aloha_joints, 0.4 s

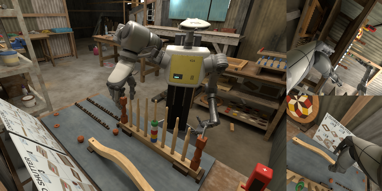R joints 112 50 -96 69 95 -83 70, 776 -243 1094, -17 10 -98, 85 -49 -20, 28, tips 14 20 134, 16 81 136, 7 47 80, -11 43 71. L joints -40 10 -5 101 143 -61 18, 257 138 635, 31 -56 77, -84 22 50, 104, tips 9 10 133, 25 -112 135, 6 -113 135, -11 -113 131. Torso joints 571. Base. Camera 1242 -88 1395, -85 -17 -49, -20 98 2
[-0.690, 0.172, -0.093, 1.761, 2.491, -1.073, 0.309, 1.00, 0.009, 0.010, 0.133, 0.025, -0.112, 0.135, 0.006, -0.113, 0.135, -0.011, -0.113, 0.131, 1.962, 0.869, -1.674, 1.210, 1.666, -1.445, 1.227, 0.27, 0.014, 0.020, 0.134, 0.016, 0.081, 0.136, 0.007, 0.047, 0.080, -0.011, 0.043, 0.071, 0.571, 0.000, 0.000, 0.000]

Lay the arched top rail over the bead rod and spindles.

[-0.695, 0.172, -0.093, 1.763, 2.492, -1.081, 0.304, 1.00, 0.009, 0.010, 0.133, 0.025, -0.112, 0.135, 0.006, -0.113, 0.135, -0.011, -0.113, 0.131, 1.971, 0.885, -1.673, 1.238, 1.665, -1.448, 1.240, 0.27, 0.014, 0.020, 0.134, 0.016, 0.081, 0.136, 0.007, 0.047, 0.080, -0.011, 0.043, 0.071, 0.570, 0.071, 0.001, 0.000]
